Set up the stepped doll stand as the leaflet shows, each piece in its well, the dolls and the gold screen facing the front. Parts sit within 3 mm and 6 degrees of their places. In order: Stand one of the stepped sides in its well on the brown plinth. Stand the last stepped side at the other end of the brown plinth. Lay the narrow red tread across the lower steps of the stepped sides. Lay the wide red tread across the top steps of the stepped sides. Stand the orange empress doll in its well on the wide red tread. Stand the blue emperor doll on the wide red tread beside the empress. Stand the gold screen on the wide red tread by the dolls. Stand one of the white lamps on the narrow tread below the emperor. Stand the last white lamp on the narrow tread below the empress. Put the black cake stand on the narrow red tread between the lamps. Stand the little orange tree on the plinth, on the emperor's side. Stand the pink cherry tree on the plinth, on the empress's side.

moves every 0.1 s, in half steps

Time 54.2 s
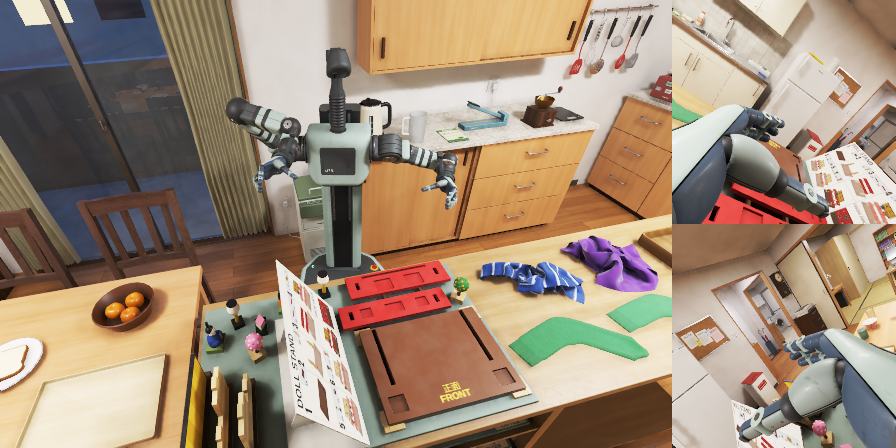C538 R454619456543509410410492456081t513490603i518589604m503590605r489590602e410601548 L577658490421504439439501579080t513510603i518411604m503411605r489410602e613688600

R498498504 L498498504
L496496493502496499500t500497501i500503501m500504500r500504500
L494494478502490496500t500493501i500507501m500507500r500507500
L500490459503484494500t500490501i500510501m500510500r500510500
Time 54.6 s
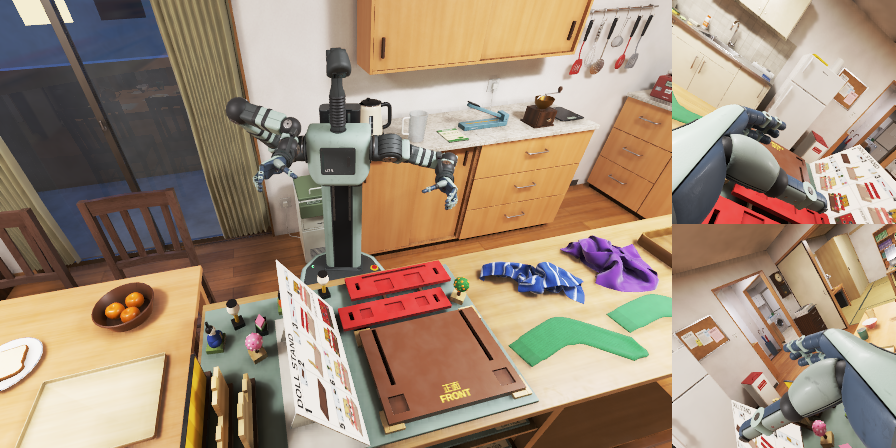C538 R454619456543509410411492456081t513490603i518589604m503590605r489590602e410601548 L577657488423505437437501577080t513507604i518415605m503414605r490414602e614686598

R498500501 L511486443507476492500t500489500i500510500m500511500r500510500
L521482435509470492500t500489500i500510500m500511500r500511500
L528480436511466491500t500489500i500510500m500511500r500511500
L533480440511464491500t500489500i500511500m500511500r500511500
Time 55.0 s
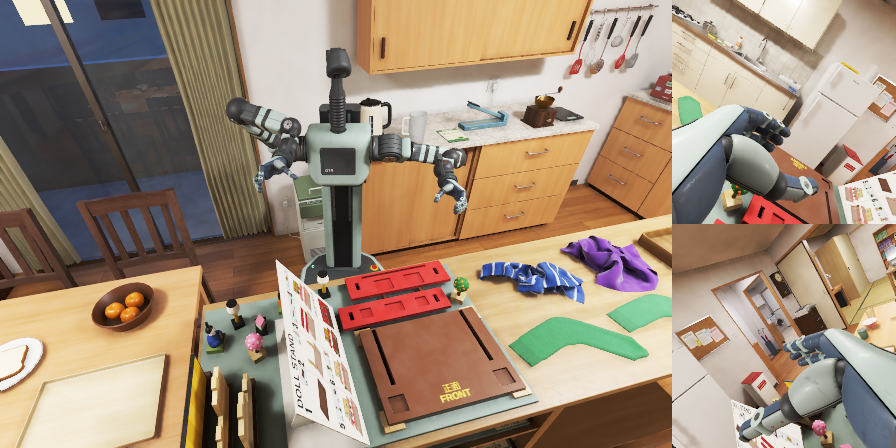C538 R454619456543509410410492456081t513490603i518589604m503590605r489590602e410601548 L582654472440515421421501561049t513492605i518430606m503430605r490429602e621673585

L536478445511464491500t500489500i500511500m500511500r500511500
L535480448514464492500t500497500i500501500m500501500r500506500
L535480448514464492500t501485497i500508498m500504499r500505500
L536480445512464493500t500500499i500503500m500503500r500502500
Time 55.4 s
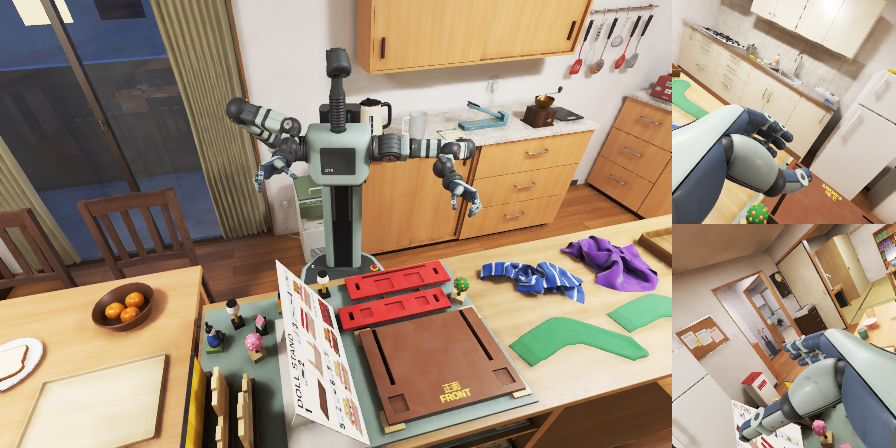C538 R454619456543509410410492456081t513490603i518589604m503590605r489590602e410601548 L591651460463526411408502539029t513480604i518439605m503437605r490438602e622654570

L538480446513464495500t500499500i500504500m500505500r500502500
L538480446514464497500t500493499i500504499
L539480443514464497500t502478494i500512497m500505498r500501500
L540482441515466498500t500501500i500499500m500501500
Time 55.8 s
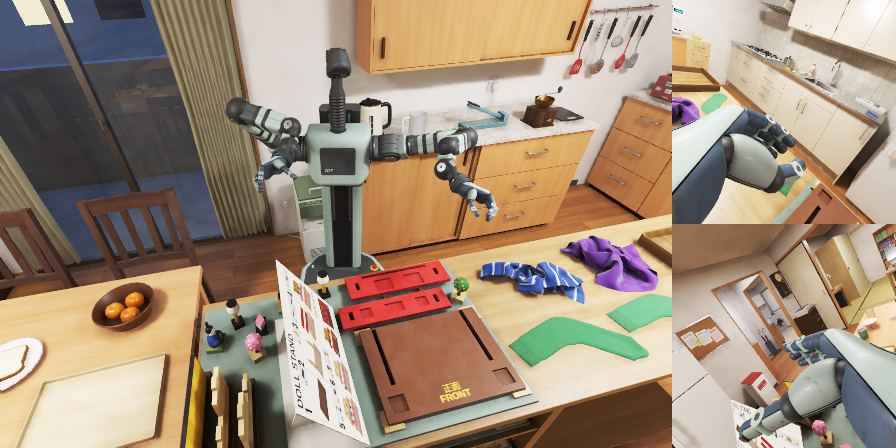C538 R454619456543509410410492456081t513490603i518589604m503590605r489590602e410601548 L601647448487535407401502514011t514469601i518447603m503442604r490440602e615636553

L539482439513468499500t499509502
L533486449511472499500t499512503m500498501
L525490463508480498500i500498501
L514494480504488500500
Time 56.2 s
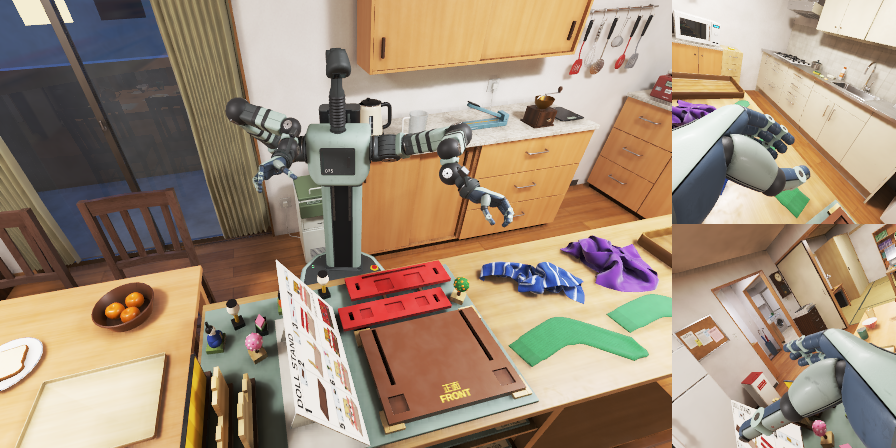C538 R454619456543509410410492456081t513490603i518589604m503590605r489590602e410601549 L608645437503542409400502497027t513480604i518440605m503440605r490440602e604626540

L506496494
hold
hold
L497498502
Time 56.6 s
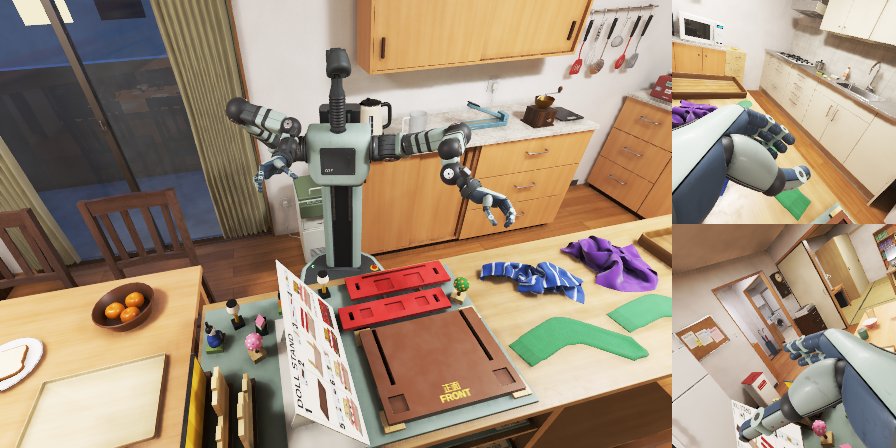C538 R454619456543509410411492456081t513490603i518589604m503590605r489590602e410601549 L608645437504543410400502496027t513480604i518441606m503440605r490440602e602626538

hold
hold
B504499495
B511496487
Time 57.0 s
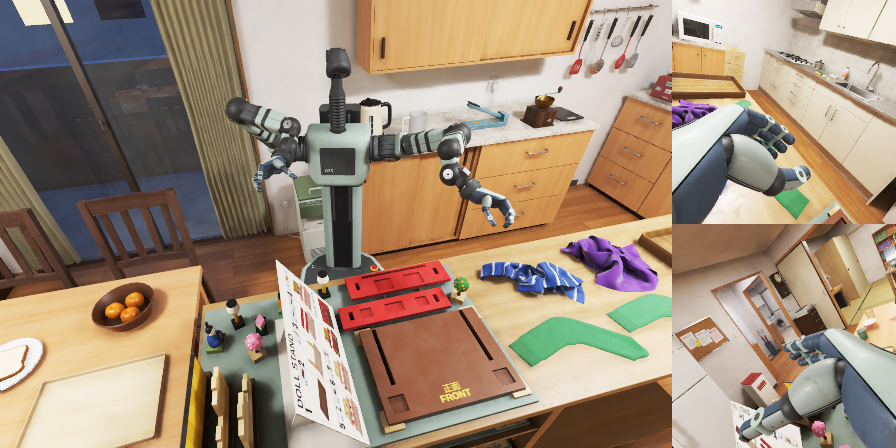C538 R453618456542509410410492457081t513490603i518589604m503590605r489590602e410601548 L607645436503542409400502497027t513480604i518441606m503440605r490440602e602626538

B519493478
L493500495 B526490470
B533488462
B539485455
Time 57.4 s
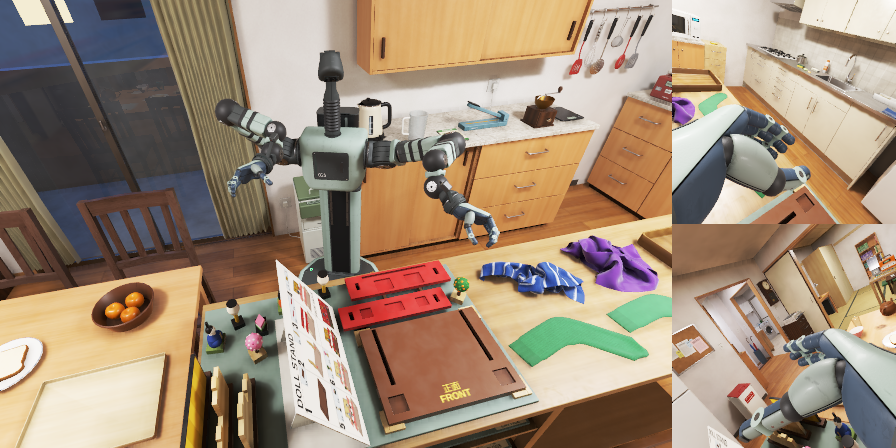C538 R433619449534509406406492466081t513490603i518589604m503590605r489590602e401602546 L585645414495543410400502507027t513480604i518441606m503440605r490440602e591625519

B544483449
B548480444
B551479439
R495500503 B554478435
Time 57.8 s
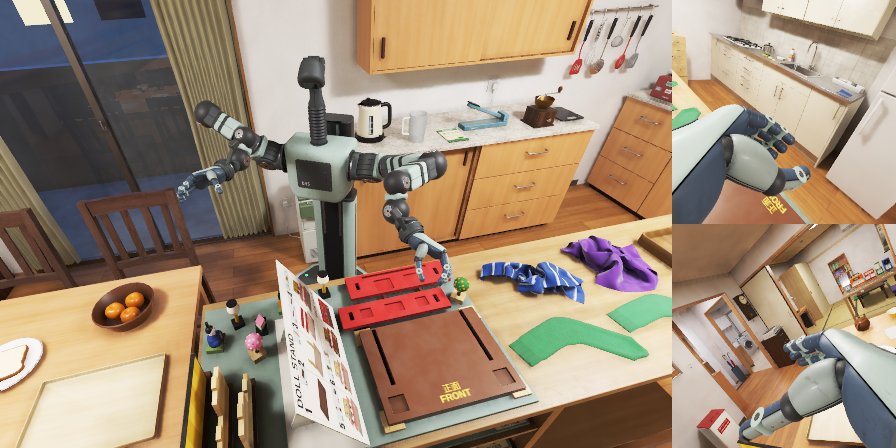C538 R399619442518509402402492482081t513490603i518589604m503590605r489590602e384601543 L543645382480543412403502523027t513480604i518441606m503440605r490440602e568625486

B556477433
B557476432
B557476433
B556477433
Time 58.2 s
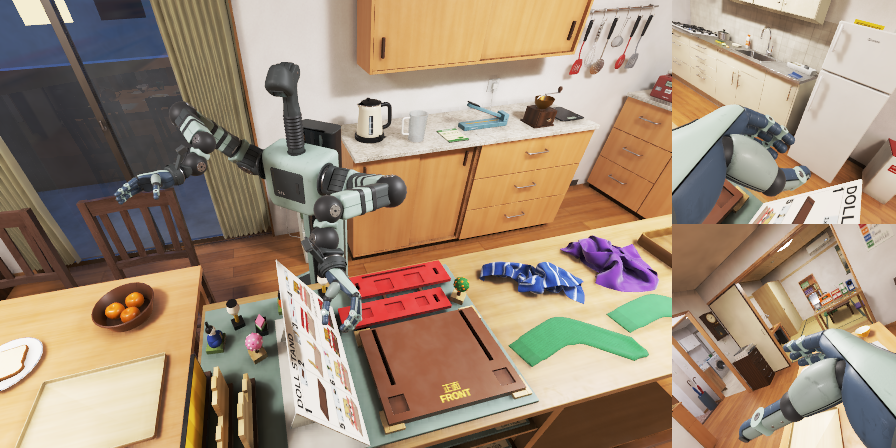C538 R357619441498509400400492501081t513490603i518589604m503590605r489590602e363601544 L487645355463543417409502542027t513480604i518441606m503440605r490440602e532625452

B554478436
B551479439
B547481445
B543483450
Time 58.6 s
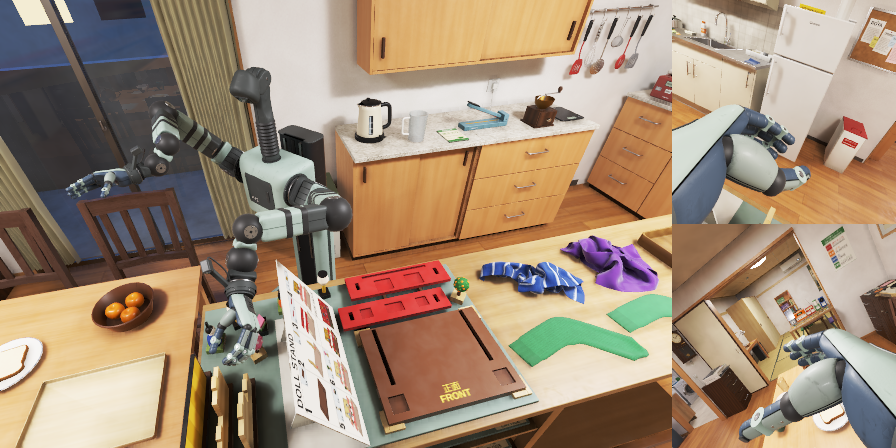C538 R321619448481509402402492518081t513490603i518589604m503590605r489590602e344601548 L434645340449543425418502557027t513480604i518441606m503440605r490440602e494625427

B537486457
B530488464
B524491472
B517494480
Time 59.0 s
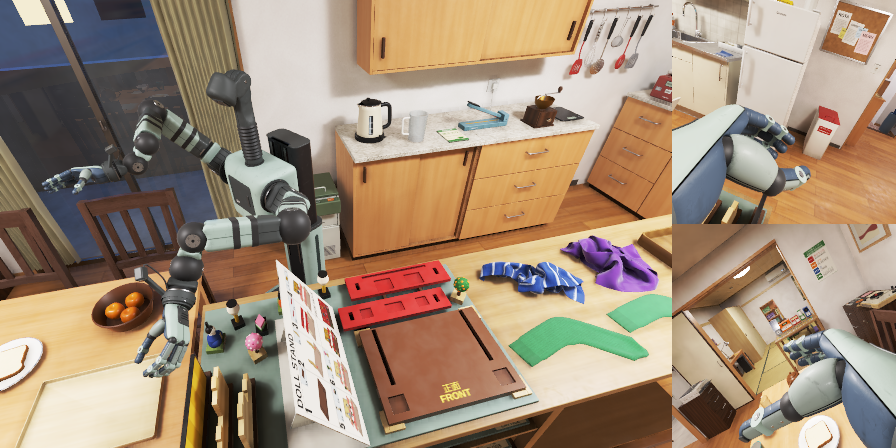C538 R302619454471509405404492528081t513490603i518589604m503590605r489590602e333601552 L403645336442543430424502565027t513480604i518441606m503440605r490440602e469626416

B509497489
hold
hold
hold
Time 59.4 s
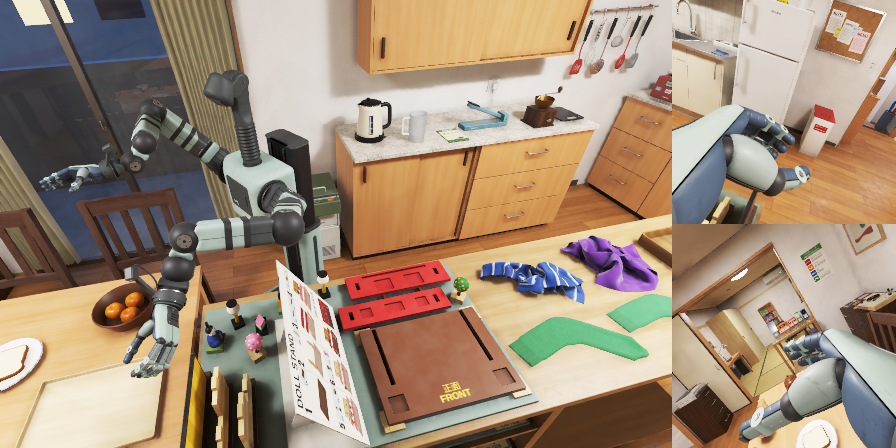C538 R300618455470509405405492529081t513490603i518589604m503590605r489590602e332601553 L400645336441542431424502565027t513480604i518441606m503440605r490440602e465625414

hold
hold
hold
hold
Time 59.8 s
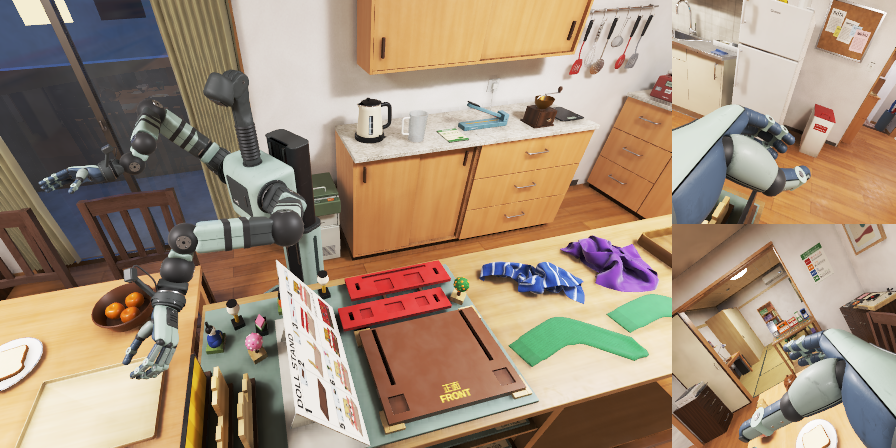C538 R299619455470509405405492529081t513490603i518589604m503590605r489590602e331601553 L399645336441543431425502566027t513480604i518441606m503440605r490440602e465626414

hold
hold
hold
L504508507503496498500
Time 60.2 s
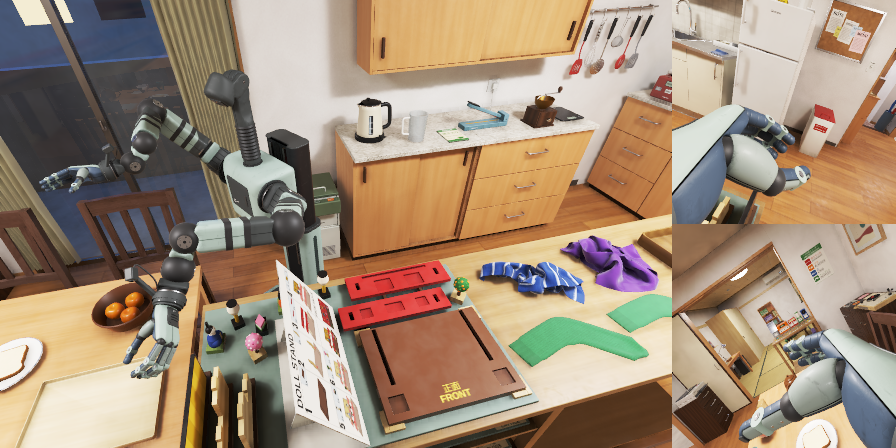C538 R300619455470509405405492529081t513490603i518589604m503590605r489590602e331601553 L400645336441543431424502565027t513480604i518441606m503440605r490440602e465626414

L508518514508490493500e477486504
L514528524513482490500e458474508
L516536532516476488500e441458518
L518542536518472487500e426440531
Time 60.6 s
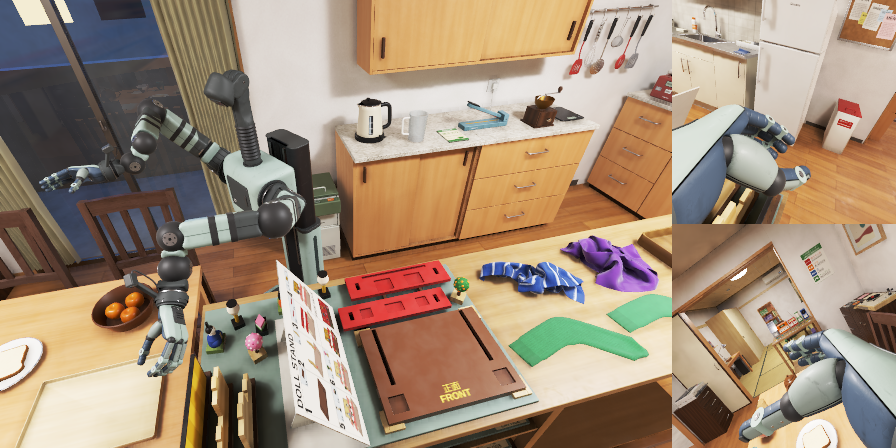C538 R300619455470509405405492529081t513490603i518589604m503590605r489590602e331601553 L403653340454553429416501555027t513480604i518441606m503440605r490440602e458621416

L521542537519468489500e414436542
L523540536520466491500e412450543
L523540533518464492500e415472537
L527542531517464493500e420488529
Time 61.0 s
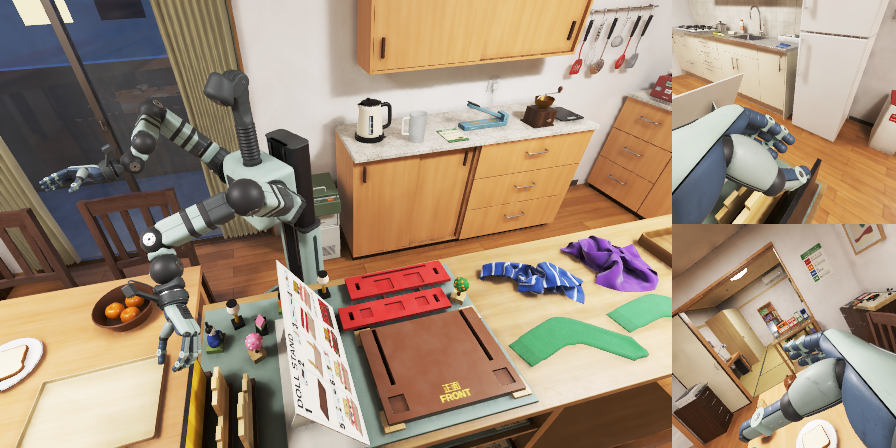C538 R300619455470509405405492529081t513490603i518589604m503590605r489590602e331601553 L408662347476565428406502533027t513480604i518441606m503440605r490440602e441610424

L528544530518464495500e426500524
L527546528515464498500e433512515
L528548525513462499500e436522509
L529554523511462499500e437532503
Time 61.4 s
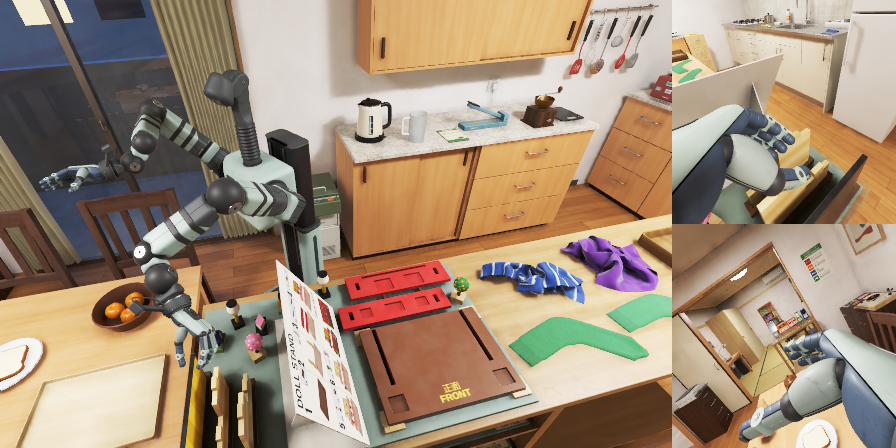C538 R300619455470509405405492529081t513490603i518589604m503590605r489590602e332601553 L415672352496572431400501506027t513480604i518441606m503440605r490440602e428611428

L529558518509462500500e440542500
L527562510507464501500e443552498
L525562504504466500500e445558497
L518550499502474499500e454556496
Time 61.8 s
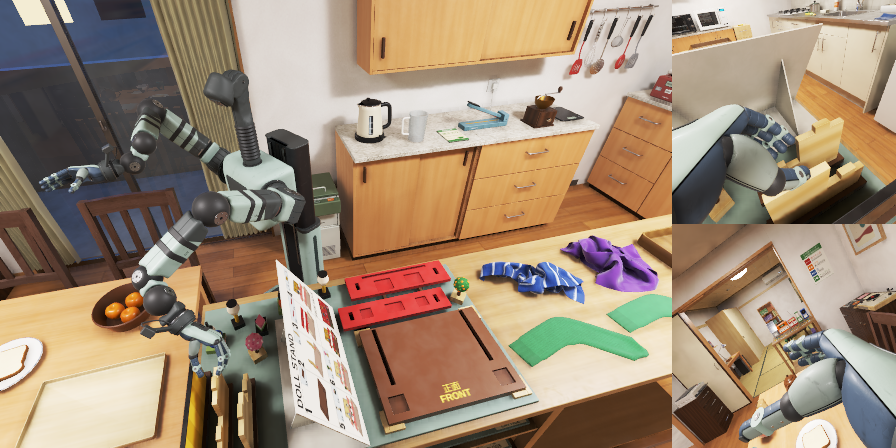C538 R300619455470509405405492529081t513490603i518589604m503590605r489590602e332601553 L420685354514575435402501481027t513480604i518441606m503440605r490440602e416620428

L511534496500484500500e467544498
L506518499500492500500e481528499
Le491512500
hold
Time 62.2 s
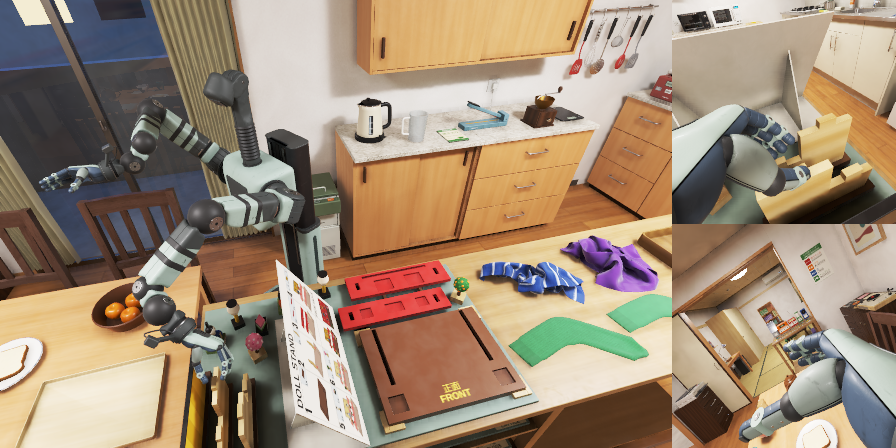C538 R300619455470509405405492529081t513490603i518589604m503590605r489590602e332601553 L421688353517575436403501476027t513480604i518441606m503440605r490440602e412626428

hold
hold
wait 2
L504496502
hold
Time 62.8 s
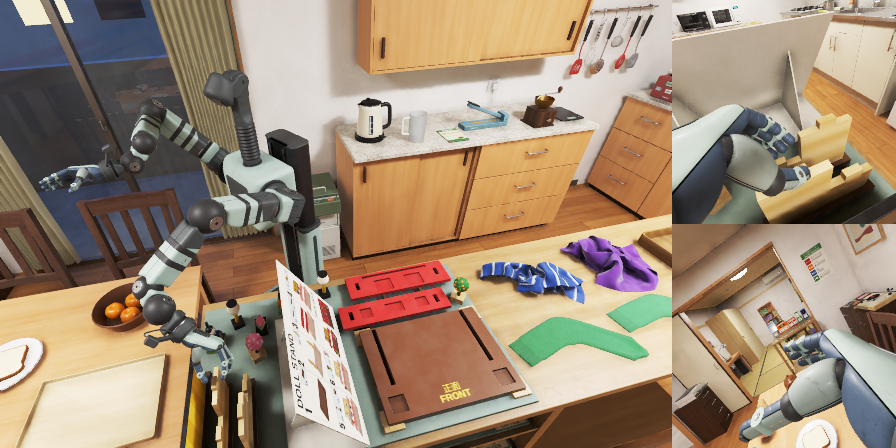C538 R300619455470509405405492529081t513490603i518589604m503590605r489590602e332601553 L421688353517575436403501476027t513480604i518441606m503440605r490440602e412625428

hold
L502500503
hold
L501506502
L501516497499500503500e489512501
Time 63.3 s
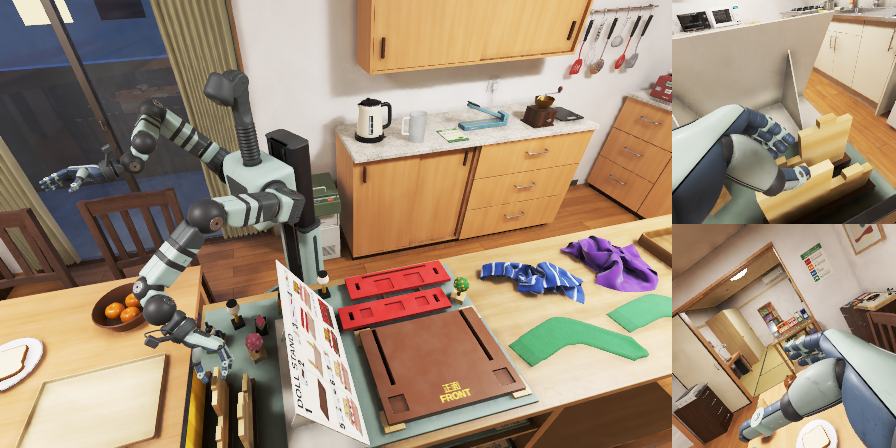C538 R300619455470509405405492529081t513490603i518589604m503590605r489590602e332601553 L421689353517575436403501476027t513480604i518441606m503440605r490440602e412626428

L502526492e484520500
L502534487e483530498
L503538485500502500500e485534495
L504534484
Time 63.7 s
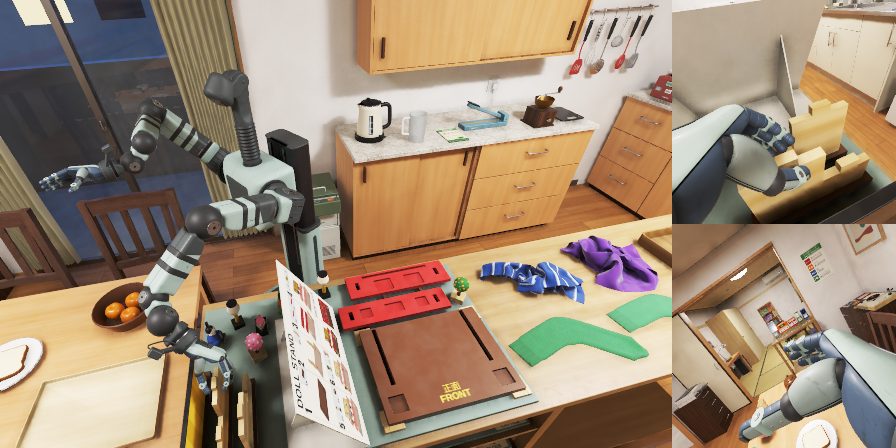C538 R300619455470509405405492529081t513490603i518589604m503590605r489590602e332601553 L421696350516575436403501477027t513480604i518441606m503440605r490440602e410630427

L506528487t500497500i500504500m500503500r500504500
L506524490t500496500i500506500m500505500r500505500
L505516493t500496500i500506500r500505500
Lt500496500i500506500m500505500r500505500
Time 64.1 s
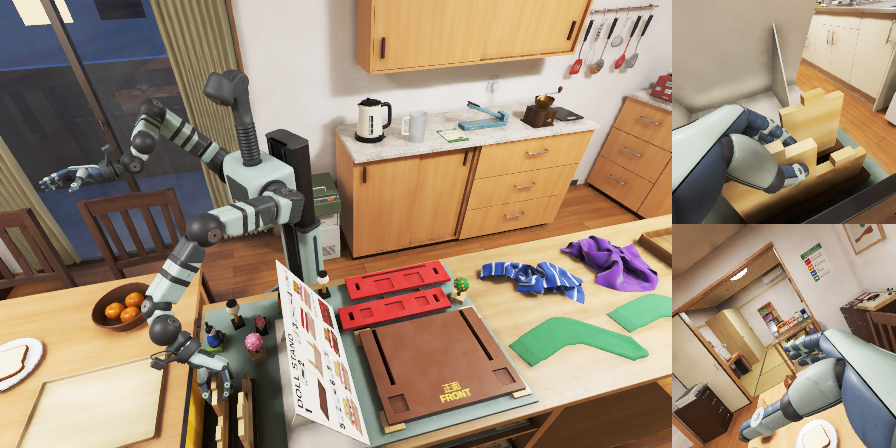C538 R300619455470509405405492529081t513490603i518589604m503590605r489590602e331601553 L422701347516575436403501477018t513477604i518446606m503445605r490445602e409635425

Lt500497500i500506500m500505500r500505500
Lt500497500i500506500m500505500r500505500
Lt500497500i500506500m500505500r500505500
Lt500496500i500507499m500505500r500505500
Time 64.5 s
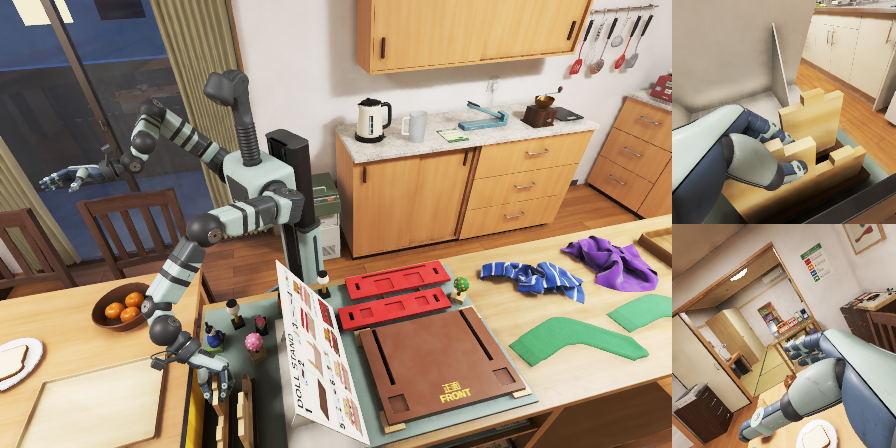C538 R300619455470509405405492529081t513490603i518589604m503590605r489590602e331601553 L422701348516575436403500477010t513474605i518452606m503451605r490451602e409635425

Lt500501500i500502499m500505500r500505500
Lm500505500r500505500
Lt500495499i500504499m500500499r500506500
Lt500488497i500506498m500500499r500501499
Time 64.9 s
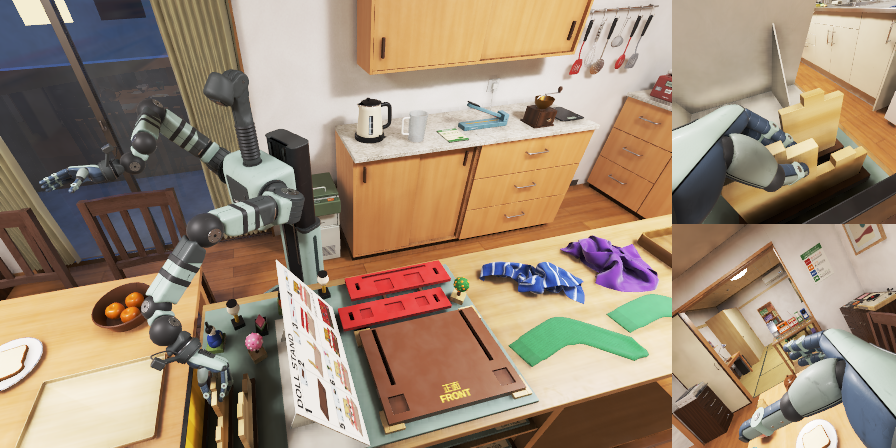C538 R300619455470509405405492529081t513490603i518589604m503590605r489590602e331601553 L422701348516575436403501477009t513476605i518455605m503454605r489455603e409635425

L501494502t501482495i499509497m500501498r500502499
L501486502t501482494m500503498r501503498
L501476502t501483495i499509497
L502468503i499510496
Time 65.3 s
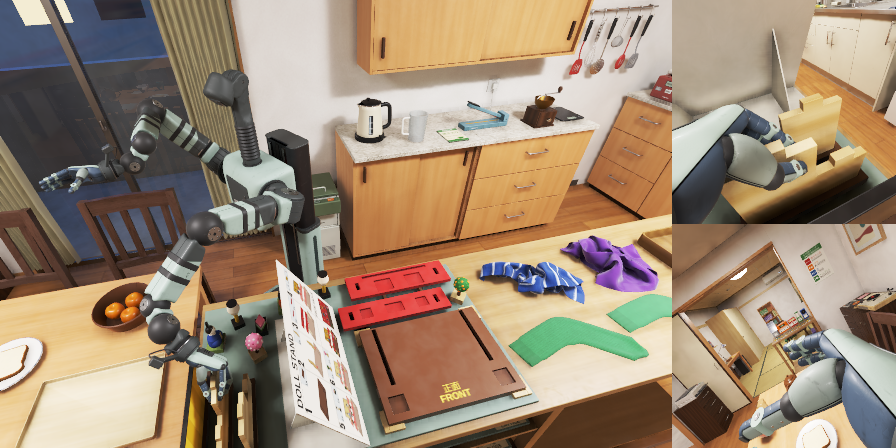C538 R300619455470509405405492529081t513490603i518589604m503590605r489590602e331601553 L422698347516575436403501477007t513474605i518455606m503454604r489454603e409634426

L502468503
L502474503t501484495r500502499
L502482503
hold
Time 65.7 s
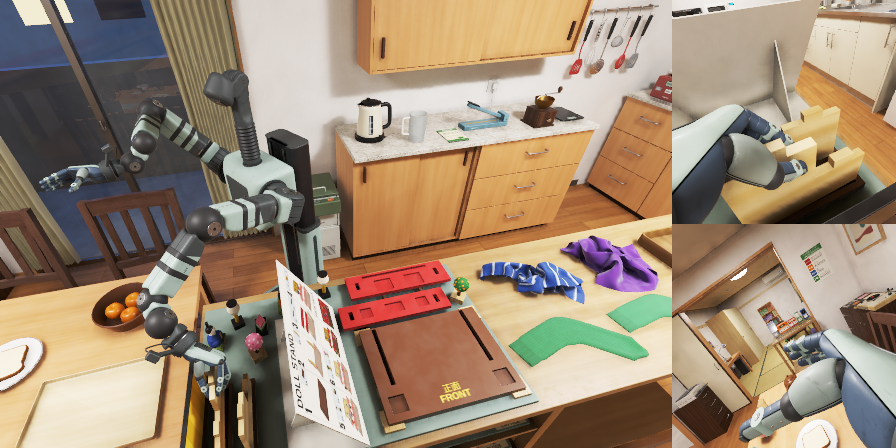C538 R300619455470509405405492529081t513490603i518589604m503590605r489590602e331601553 L422694347516575436403500477007t513474605i517454606m503454604r489455602e410631427

hold
hold
L505478504
L507456508
L511426512
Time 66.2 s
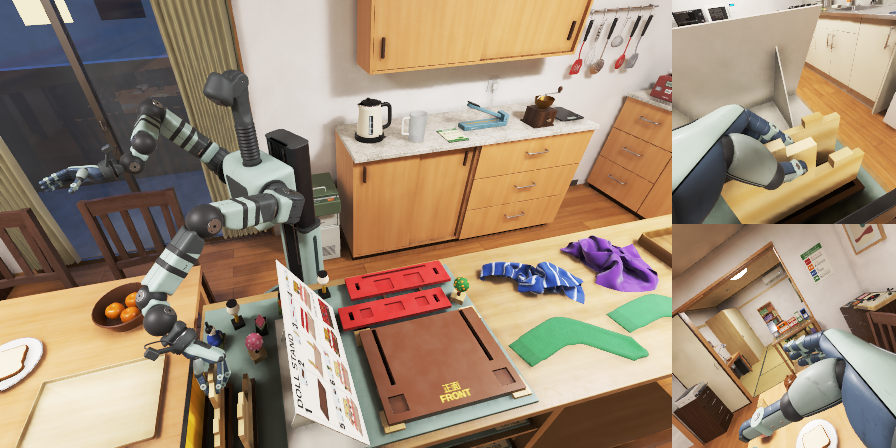C538 R300619455470509405405492529081t513490603i518589604m503590605r489590602e331601553 L423690348516575436403500477007t513474605i517454606m503454604r489455602e411628428

L517406518e505446529
L524392521e507436540
L526388525
L528386525
